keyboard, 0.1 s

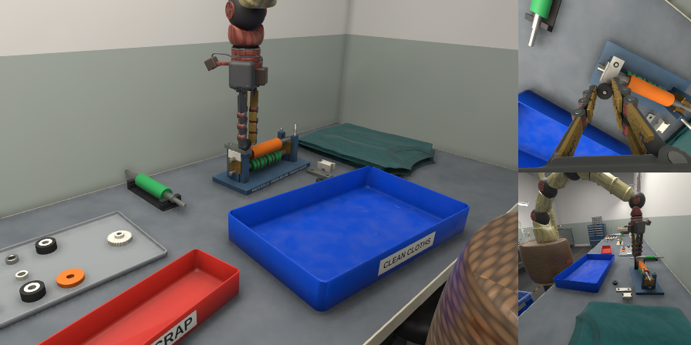R -26 303 910, 0 100 0, 25 0 97, 26. Base. Camera 434, 1 39 92, 100 -2 0

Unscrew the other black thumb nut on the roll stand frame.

> q12 x9
